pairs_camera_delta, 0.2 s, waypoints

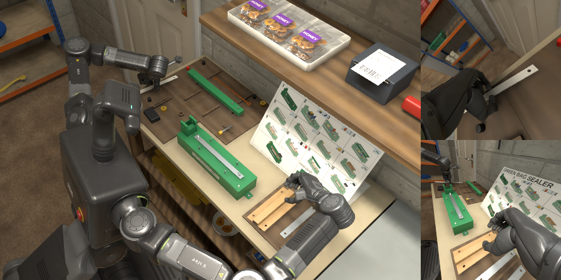R 241 159 1227, -46 37 81, 17 -86 48, 35, tips 15 22 124, 21 72 125, 4 72 125, -12 73 122, -28 74 109. L -246 -229 1726, 0 63 78, 59 63 -51, 5, tips 18 -32 107, 18 -60 108, 7 -44 66, -10 -41 58, -21 -41 53. Base. Camera 2000, 0 -63 -77

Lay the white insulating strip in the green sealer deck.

R: position x=+0 y=+0 z=+0 grip=+1 thumb thumb_x=+0 thumb_y=+0 thumb_z=+0 index index_x=+0 index_y=+0 index_z=+0 middle middle_x=+0 middle_y=+0 middle_z=+0 ring ring_x=+0 ring_y=+0 ring_z=+0 | L: position x=+0 y=-10 z=-11 rotation rx=+0.0 ry=-0.1 rz=+0.1 grip=-5 thumb thumb_x=+0 thumb_y=-3 thumb_z=-2 index index_x=+1 index_y=+5 index_z=-2 middle middle_x=+0 middle_y=-1 middle_z=-1 ring ring_x=-1 ring_y=-1 ring_z=+0 little little_x=+1 little_y=+0 little_z=+0 | base forward=+0 left=+0 turn_left=+0.0
